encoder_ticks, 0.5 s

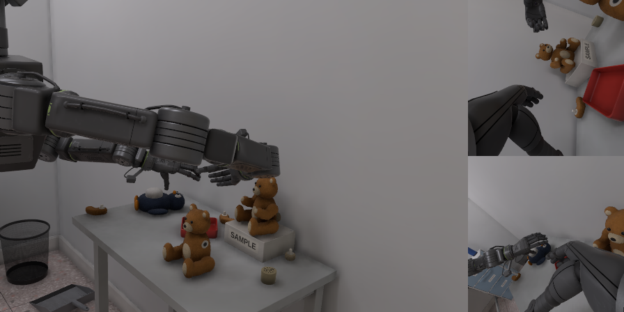R joints 84 48 -105 72 -17 67 173, 513 -155 236, -68 67 -29, 73 61 -30, 81, tips 13 -11 103, 18 87 105, 3 89 106, -11 90 102, -24 87 86. L joints 31 36 -55 109 -1 -41 21, 564 71 126, 63 4 -77, -57 70 -43, 81, tips 13 21 98, 17 -98 100, 3 -97 101, -10 -97 98, -24 -95 80. Torso joints 751. Base. Camera -42 -1082 562, 55 80 -25, 83 -55 6
3007,2597,858,2863,1855,2811,4014,81,13,-11,103,18,87,105,3,89,106,-11,90,102,-24,87,86,2402,2457,1419,3288,2033,1585,2288,81,13,21,98,17,-98,100,3,-97,101,-10,-97,98,-24,-95,80,751,0,0,2048

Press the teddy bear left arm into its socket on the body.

3007,2597,858,2862,1854,2811,4014,81,13,-11,104,18,89,104,4,89,106,-10,90,102,-24,88,85,2516,2666,1294,3244,2149,1974,2212,81,13,19,99,17,-94,101,3,-94,102,-10,-95,99,-24,-93,82,751,0,0,2048
